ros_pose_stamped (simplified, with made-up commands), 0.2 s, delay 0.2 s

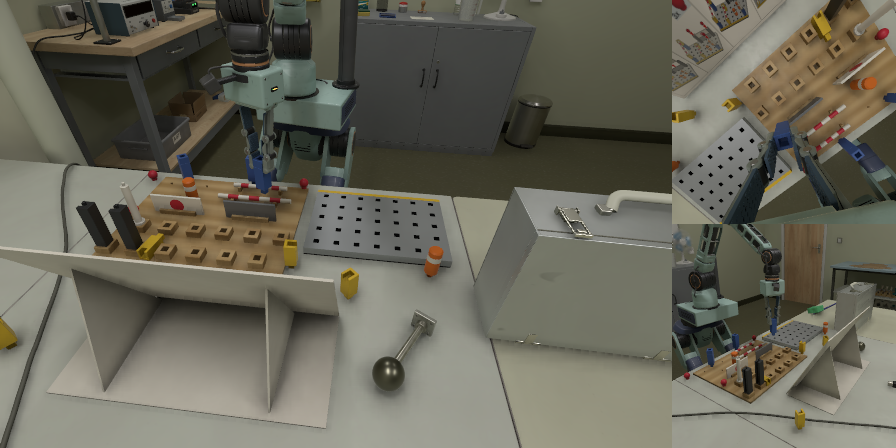R 475 91 184, 1 -1 -100, -28 -96 1, 23. Base. Camera 1054 395 533, -76 -18 -63, -26 97 3
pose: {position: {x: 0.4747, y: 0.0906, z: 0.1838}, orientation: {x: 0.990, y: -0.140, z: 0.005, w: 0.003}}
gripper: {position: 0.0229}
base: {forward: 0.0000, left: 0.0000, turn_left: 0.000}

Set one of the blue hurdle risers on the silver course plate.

pose: {position: {x: 0.4718, y: 0.2119, z: 0.1848}, orientation: {x: 0.998, y: -0.063, z: 0.006, w: -0.003}}
gripper: {position: 0.0120}
